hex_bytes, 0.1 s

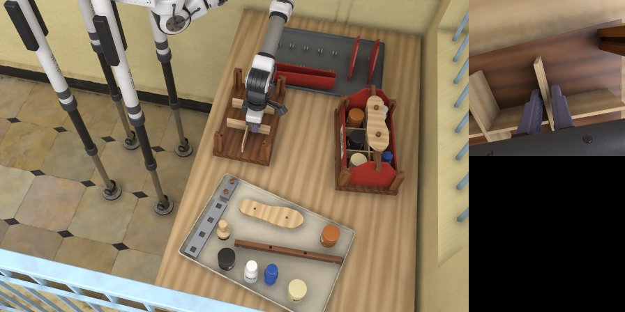R 69 1224 869, 0 100 0, -23 0 -97, 14. Base. Camera 1279, 0 85 52, 100 0 0

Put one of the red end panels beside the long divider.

8117F17348057FE7F2D0F800800800
